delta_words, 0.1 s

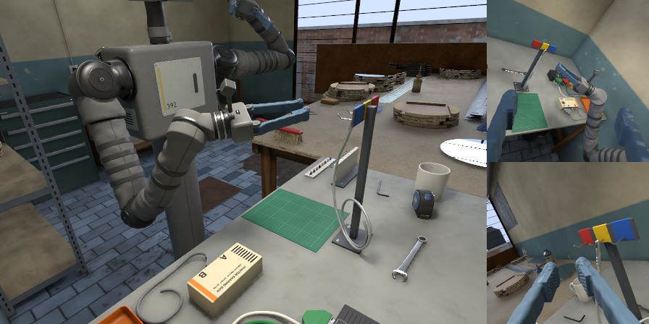R 118 172 632, 98 -9 17, 19 23 -95, 23. L 28 -32 1064, 16 33 -93, -87 -40 -29, 124. Camera 495, -2 42 91, 100 5 0

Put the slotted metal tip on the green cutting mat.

R right 32 down 28 near 14 tipaway 4 cw 5 tipright 11 L right 0 tipaway 0
